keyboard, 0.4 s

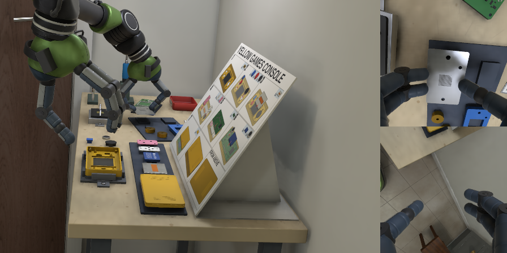R -126 254 890, 45 89 1, 87 -44 -22, 59, tips 0 -38 145, 12 38 147, -12 38 147. L -93 408 1635, 2 100 1, 95 -2 31, 37, tips 0 28 128, 12 -27 130, -12 -27 130. Base. Camera 443, 2 26 97, 100 -9 0

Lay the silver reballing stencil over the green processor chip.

L> a71 r1 w1 e6 x2
